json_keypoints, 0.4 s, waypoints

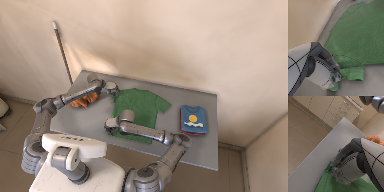R 424 67 15, 0 4 -100, -3 100 4, 0, tips 19 48 130, 24 63 134, 6 64 134, -11 63 131. L 724 155 15, 2 -3 -100, -56 83 -4, 0, tips 18 -47 130, 24 -61 134, 6 -61 133, -11 -62 131. Base. Camera -61 -253 1104, 60 13 -79, 22 -97 1
{"right": {"points": [423.7, 61.8, 135.1, 423.8, 56.6, 14.8, 423.2, 76.6, 15.6], "thumb": [18.6, 48.5, 130.0], "index": [24.4, 63.2, 134.1], "middle": [6.3, 63.7, 133.5], "ring": [-11.0, 62.7, 131.3]}, "left": {"points": [721.3, 158.5, 134.9, 718.3, 163.0, 14.6, 729.6, 146.5, 15.4], "thumb": [18.3, -46.8, 130.4], "index": [24.0, -61.0, 133.8], "middle": [6.5, -61.3, 132.6], "ring": [-11.0, -61.6, 131.4]}, "base": [0.0, 0.0, 0.000]}

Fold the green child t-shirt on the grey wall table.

{"right": {"points": [425.1, 58.5, 131.4, 425.1, 52.6, 11.1, 424.5, 72.6, 11.8], "thumb": [20.6, 71.7, 119.3], "index": [22.5, 45.1, 127.4], "middle": [6.5, 55.2, 130.8], "ring": [-11.0, 61.1, 131.3]}, "left": {"points": [724.4, 155.1, 131.0, 721.2, 159.9, 10.7, 732.4, 143.4, 11.4], "thumb": [20.3, -70.3, 118.6], "index": [22.3, -44.3, 127.1], "middle": [5.6, -54.8, 130.9], "ring": [-11.0, -59.0, 131.4]}, "base": [0.0, 0.2, 0.000]}
